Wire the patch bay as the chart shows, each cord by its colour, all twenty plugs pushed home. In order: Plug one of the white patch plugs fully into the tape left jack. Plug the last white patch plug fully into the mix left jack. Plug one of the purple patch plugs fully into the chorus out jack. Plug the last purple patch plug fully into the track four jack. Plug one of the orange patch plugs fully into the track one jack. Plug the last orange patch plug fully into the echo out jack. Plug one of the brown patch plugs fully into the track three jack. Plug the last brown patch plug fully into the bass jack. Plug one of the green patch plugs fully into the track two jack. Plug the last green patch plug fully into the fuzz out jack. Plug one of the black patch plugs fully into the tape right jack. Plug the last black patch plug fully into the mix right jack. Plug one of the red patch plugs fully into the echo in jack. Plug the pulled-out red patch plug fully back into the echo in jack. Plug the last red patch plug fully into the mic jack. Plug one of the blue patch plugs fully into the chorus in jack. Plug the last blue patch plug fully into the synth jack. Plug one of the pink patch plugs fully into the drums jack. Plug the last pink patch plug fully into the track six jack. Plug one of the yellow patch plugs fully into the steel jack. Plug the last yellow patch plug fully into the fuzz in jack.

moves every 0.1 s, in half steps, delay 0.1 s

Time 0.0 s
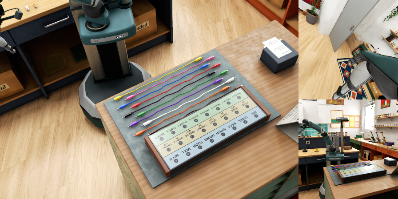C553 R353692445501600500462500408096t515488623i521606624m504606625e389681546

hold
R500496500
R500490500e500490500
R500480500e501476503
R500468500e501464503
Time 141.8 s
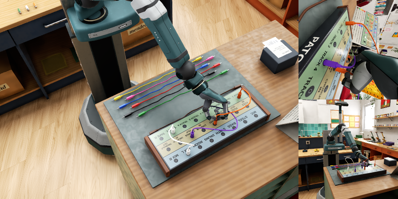C553 R545756411501567426600500501000t518536606i520553607m506544572e472655490

Rm500500497
Rt504523485i505479484m500500497
Rm500500497
Rt504523484m500500497
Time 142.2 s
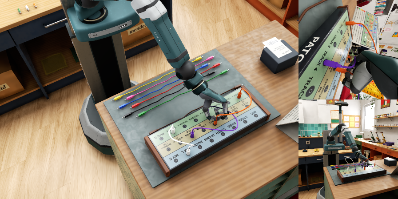C553 R545756411501567426600500501000t517537606i519553608m506544569e472655490

R498508503
R497512505i505478483m500500497
R496516502
R496518499
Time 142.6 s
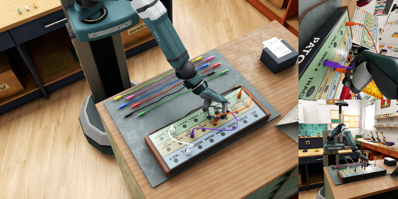C553 R545756412501567425600499501000t517537606i519554608m506544565e472655490

R496520499t504523484m500501498
R496524499
R496526499
R494526501
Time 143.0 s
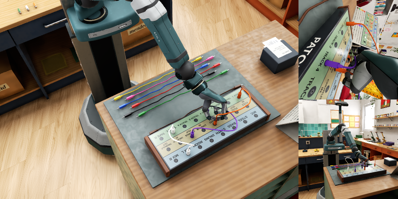C553 R545757412501567425600499501000t517538606i519554608m506545563e472656489

R496520499
hold
R497510500
R499500502
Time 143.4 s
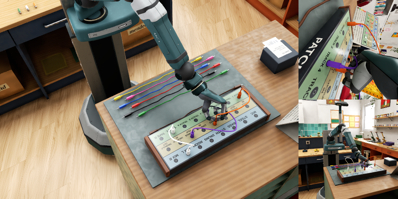C553 R545758412501566425600499501000t517538606i519554608m506545563e472656490

R499498502
hold
hold
hold
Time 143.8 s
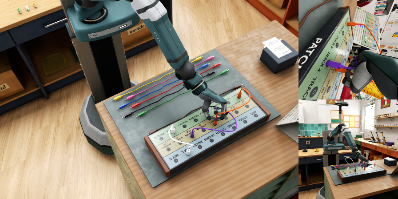C553 R545758412501567426600500501000t518538606i519553608m506545563e472655490

Rt503521485i505479484
Rt502518489i504482488m500501499
Rt502515490i503485489
R500498500t501506496i501495495m500500503
Rt500495500i499508498m500500507
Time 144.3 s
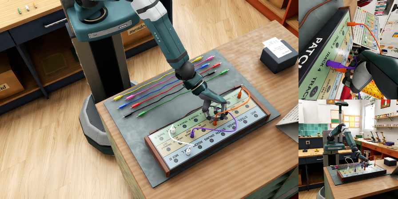C553 R545757412501567426600500501000t518538606i519553609m506546562e472655490

Rt500490500i499513499m500498511
Rt499488501i498513500
Rt499492501i499507501m500499504
Rt500498500m500500502
